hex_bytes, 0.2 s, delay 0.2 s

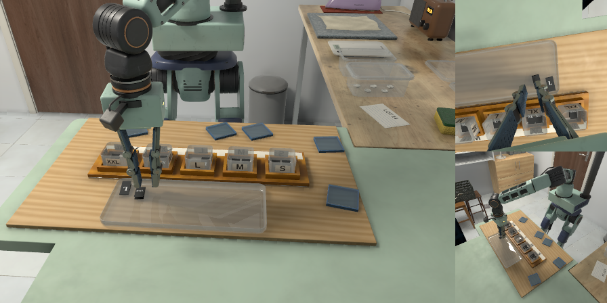R -158 438 564, 0 100 0, -100 0 -5, 22. Base. Camera 492, 0 56 83, 100 0 0

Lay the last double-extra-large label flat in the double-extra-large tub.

7FA7E1823800800800D1F800800800
